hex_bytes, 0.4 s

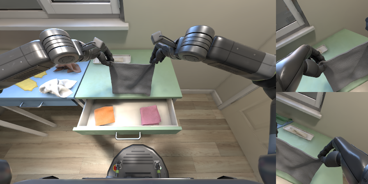R 68 296 386, -35 92 17, -4 -19 98, 0, tips 8 47 122, 19 50 125, 4 63 124, -13 52 122, -28 54 109. L -134 310 386, 29 94 16, -8 19 -98, 0, tips 17 -43 122, 22 -57 125, 4 -55 123, -13 -52 122, -28 -54 109. Base. Head 0 48. Camera 1291, 0 82 58, 100 0 0

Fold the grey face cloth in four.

7A992D8D883E7F0875FFF8008008008008008008008008008008008008008008007A06D28D27B08087CCFFF800800800800800800800800800800800800800800800800800800800800
